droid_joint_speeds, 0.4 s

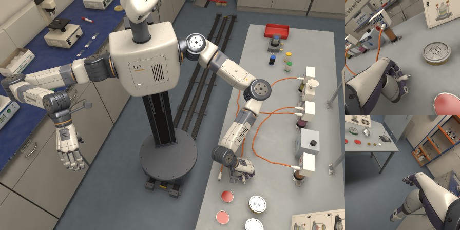R joints 107 88 -89 136 -104 78 -131, 421 -327 1116, 0 0 -100, 100 0 0, 96, tips 15 -12 123, 21 106 124, 4 106 125, -13 107 122, -28 104 102. L joints 61 43 -86 90 -140 97 -40, 554 318 812, 10 -3 -99, -8 -100 2, 1, tips 18 -35 106, 18 -57 107, 7 -45 63, -10 -41 57, -22 -41 52. Torso joints 728. Base. Camera 973 8 1928, -62 5 -78, 20 98 -10

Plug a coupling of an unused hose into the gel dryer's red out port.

[0.00, 0.00, 0.00, 0.00, 0.00, 0.00, 0.00, 0.00, 0.000, 0.000, 0.000, 0.000, 0.000, 0.000, 0.000, 0.000, 0.000, 0.000, 0.000, 0.000, 0.000, 0.000, 0.000, 0.05, 0.06, 0.27, -0.04, 0.40, 0.27, 0.29, 1.00, 0.000, 0.000, 0.000, 0.000, 0.000, 0.000, 0.000, 0.000, 0.000, -0.002, -0.004, -0.001, -0.001, -0.003, -0.002, 0.000, 0.000, 0.000, 0.000]
